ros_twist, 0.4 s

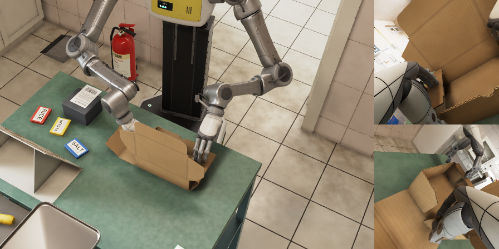R 681 32 855, 23 -3 -97, -6 100 -4, 0, tips 19 45 122, 19 59 124, 7 49 66, -11 47 60. L 648 267 897, 31 0 -95, -95 4 -31, 82, tips 11 -3 134, 25 -99 136, 7 -102 136, -11 -99 131. Base. Camera 1778 467 2362, -64 -15 -75, -28 96 5

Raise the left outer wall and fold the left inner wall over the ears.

right_twist: {linear: {x: -0.001, y: 0.000, z: 0.001}, angular: {x: 0.00, y: 0.00, z: 0.00}}
right_gripper: {position: 0.000}
right_thumb: {thumb_x: 0.000, thumb_y: 0.000, thumb_z: 0.000}
right_index: {index_x: 0.000, index_y: 0.000, index_z: 0.000}
right_middle: {middle_x: 0.000, middle_y: 0.000, middle_z: 0.000}
right_ring: {ring_x: 0.000, ring_y: 0.000, ring_z: 0.000}
left_twist: {linear: {x: -0.061, y: -0.008, z: -0.024}, angular: {x: -0.03, y: 0.10, z: 0.23}}
left_gripper: {position: 0.069}
left_thumb: {thumb_x: 0.000, thumb_y: 0.000, thumb_z: 0.000}
left_index: {index_x: 0.000, index_y: 0.002, index_z: -0.003}
left_middle: {middle_x: 0.000, middle_y: 0.008, middle_z: 0.000}
left_ring: {ring_x: 0.000, ring_y: 0.000, ring_z: 0.000}
cmd_vel: {linear: {x: 0.000, y: 0.000}, angular: {z: 0.000}}
